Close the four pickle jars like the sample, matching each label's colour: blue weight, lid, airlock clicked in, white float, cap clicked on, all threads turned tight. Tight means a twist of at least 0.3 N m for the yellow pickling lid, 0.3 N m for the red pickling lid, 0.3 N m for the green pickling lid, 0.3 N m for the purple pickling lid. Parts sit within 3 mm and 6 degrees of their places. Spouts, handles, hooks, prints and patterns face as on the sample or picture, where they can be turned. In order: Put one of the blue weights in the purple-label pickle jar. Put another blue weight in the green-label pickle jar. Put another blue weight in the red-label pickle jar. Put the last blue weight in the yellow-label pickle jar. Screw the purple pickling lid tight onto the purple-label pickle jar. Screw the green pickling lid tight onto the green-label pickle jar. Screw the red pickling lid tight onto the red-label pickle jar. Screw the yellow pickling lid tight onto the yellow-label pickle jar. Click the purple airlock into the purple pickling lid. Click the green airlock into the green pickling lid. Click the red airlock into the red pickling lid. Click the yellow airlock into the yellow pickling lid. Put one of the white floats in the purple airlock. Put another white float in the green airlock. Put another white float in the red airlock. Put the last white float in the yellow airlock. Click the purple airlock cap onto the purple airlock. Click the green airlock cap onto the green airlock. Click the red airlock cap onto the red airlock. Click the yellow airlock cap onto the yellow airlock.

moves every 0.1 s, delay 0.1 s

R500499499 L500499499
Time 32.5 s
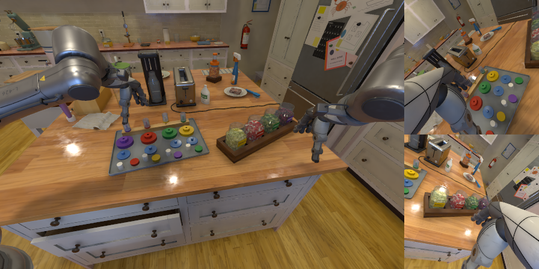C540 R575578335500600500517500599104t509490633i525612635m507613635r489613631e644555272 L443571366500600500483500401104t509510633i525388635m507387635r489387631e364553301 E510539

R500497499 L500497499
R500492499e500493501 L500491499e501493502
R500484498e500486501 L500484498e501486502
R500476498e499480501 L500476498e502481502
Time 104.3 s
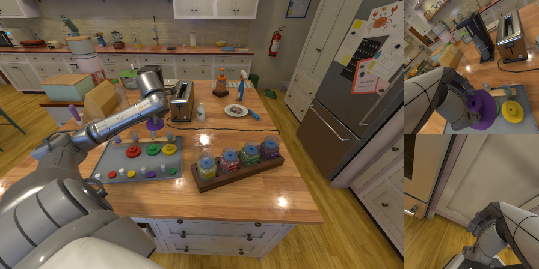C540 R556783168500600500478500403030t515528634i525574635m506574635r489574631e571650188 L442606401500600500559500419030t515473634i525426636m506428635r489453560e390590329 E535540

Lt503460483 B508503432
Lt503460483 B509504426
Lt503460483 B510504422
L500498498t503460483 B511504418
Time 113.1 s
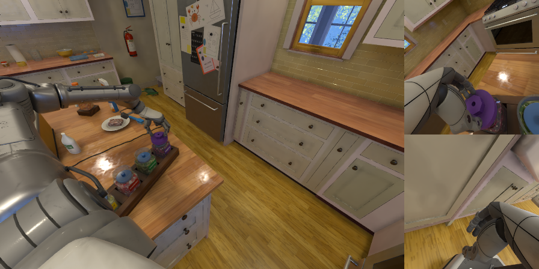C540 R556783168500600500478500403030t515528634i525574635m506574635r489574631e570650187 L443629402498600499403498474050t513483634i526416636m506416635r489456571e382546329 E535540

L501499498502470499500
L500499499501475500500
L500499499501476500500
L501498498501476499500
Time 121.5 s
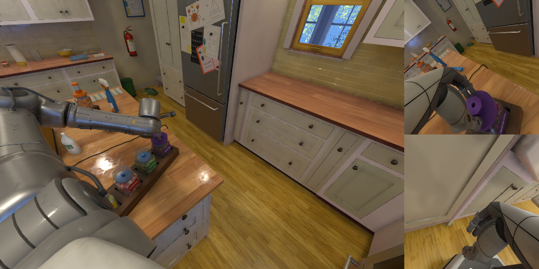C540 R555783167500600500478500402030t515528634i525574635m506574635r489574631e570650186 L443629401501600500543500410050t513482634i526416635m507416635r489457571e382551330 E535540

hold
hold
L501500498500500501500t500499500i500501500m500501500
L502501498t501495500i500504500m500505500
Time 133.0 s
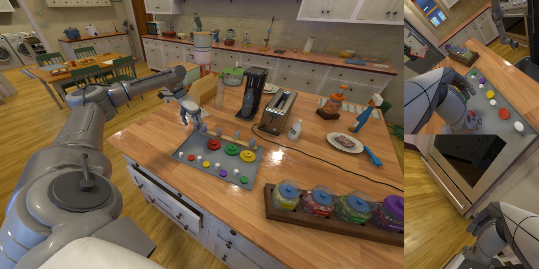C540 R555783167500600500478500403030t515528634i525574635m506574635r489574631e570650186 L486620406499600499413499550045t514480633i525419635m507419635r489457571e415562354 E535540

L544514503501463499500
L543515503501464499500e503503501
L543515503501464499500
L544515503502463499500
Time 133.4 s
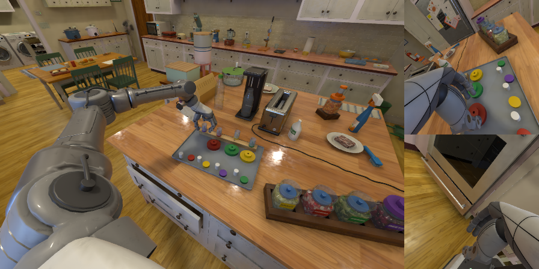C540 R555783167500600500478500402030t515528634i525574635m506574635r489574631e570650187 L504627409498600499400498501045t514480633i525419635m507419635r489456571e415564354 E535540

L545515503502463499500
L545515502502464499500
L545514502502464498500
L545515502502464498500
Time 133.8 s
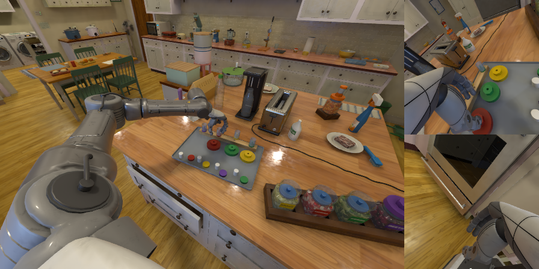C540 R555783167500600500478500403030t515528634i525574635m506574635r489574631e570650187 L521633411499600499412498452045t514480633i525419635m507419635r489456571e422569357 E535540

L543514503502466499500
L540514503502470500500
L533510503502480500500
L524508501
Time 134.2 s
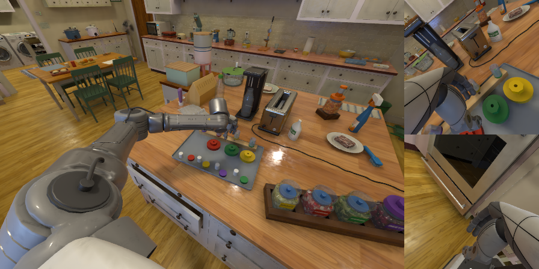C540 R555783167500600500478500402030t515528634i525574635m506574635r489574631e569650187 L537639413500600499441499419045t514480633i525419635m507419635r489456571e438583358 E535540

L513503500
hold
hold
hold
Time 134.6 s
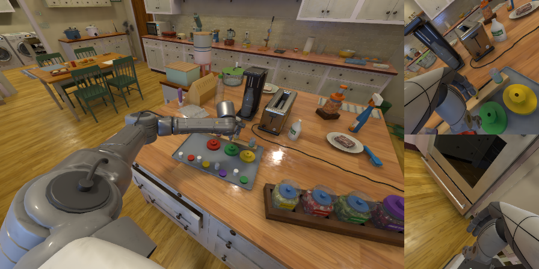C540 R555783167500600500478500402030t515528634i525574635m506574635r489574631e569650187 L542641413500600500444500417045t514480633i525419635m507419635r489457571e445586358 E535540

hold
hold
Le504508498
Le505522492
Le509534487
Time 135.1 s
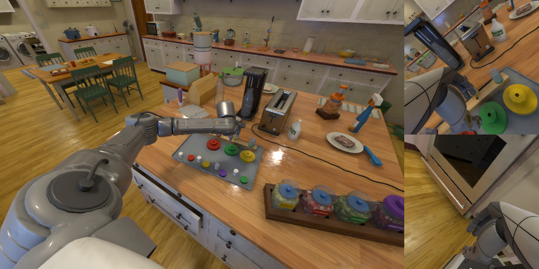C540 R555783167500600500478500403030t515528634i525574635m506574635r489574631e569650187 L542641414500600500444500417045t514480633i525419635m507419635r489457571e445587358 E535540

Le512538484
Le516537482
Le519535481
Le522533480
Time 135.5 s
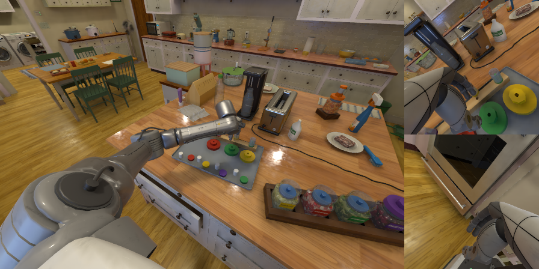C540 R555783167500600500478500402030t515528634i525574635m506574635r489574631e570650186 L542641413500600500444500417045t514480633i525419635m507419635r489457571e449601352 E535540

Le520527483
hold
hold
hold
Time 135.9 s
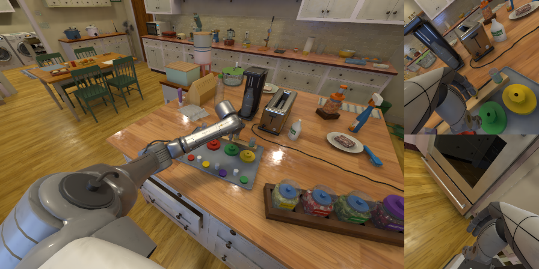C540 R555783167500600500478500402030t515528634i525574635m506574635r489574631e570650186 L542641413500600500444500417045t514480633i525419635m507419635r489457571e455612346 E535540

hold
L499519499
L499539498
L499547497
L499539498
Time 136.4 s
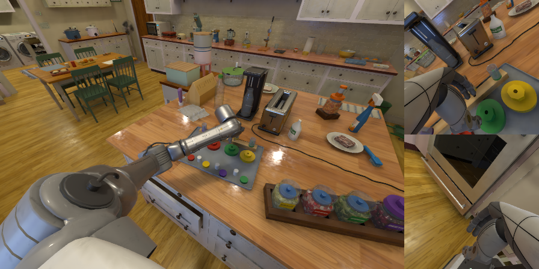C540 R555783168500600500478500403030t515528634i525574635m506574635r489574631e570650186 L542648414500600500444500417045t514480633i525419635m507419635r489456571e456614344 E535540

L499528499
L500519498
L500509498
hold
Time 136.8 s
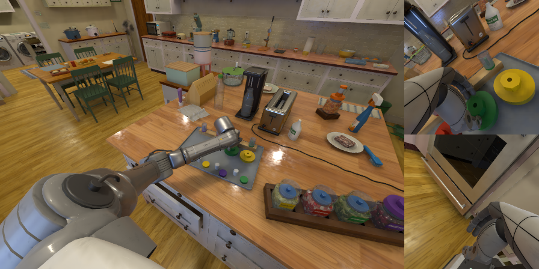C540 R555783167500600500478500402030t515528634i525574635m506574635r489574631e570650186 L542661413500600500444500417045t514480633i525419635m507419635r489457571e457618340 E535540

hold
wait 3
L499498500
hold
hold
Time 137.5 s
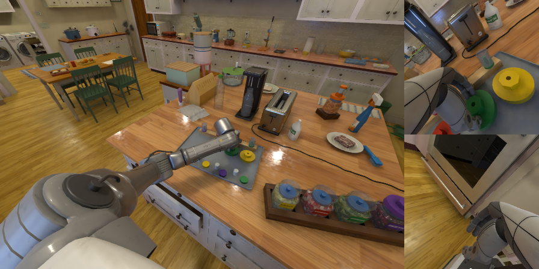C540 R555783167500600500478500402030t515528634i525574635m506574635r489574631e570650186 L542662413500600500444500417045t514480633i525419635m507419635r489457571e457619340 E535540

L499499499
hold
Li500501500m500501500
Lt501496500i500504500m500504500
Lm500504500
Li500504500m500504500
Lt500497500i500504500m500504500
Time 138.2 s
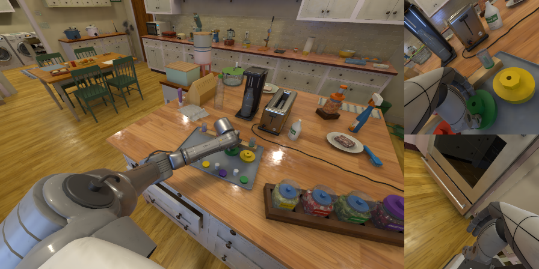C540 R555783167500600500478500403030t515528634i525574635m506574635r489574631e570650186 L542662413500600500444500417038t514477633i525423635m507423635r489457571e456619340 E535540

Lm500504500
Lt500501500i500499500m500504500
Lt500502500m500504500
Lt500493499i500504499m500503499
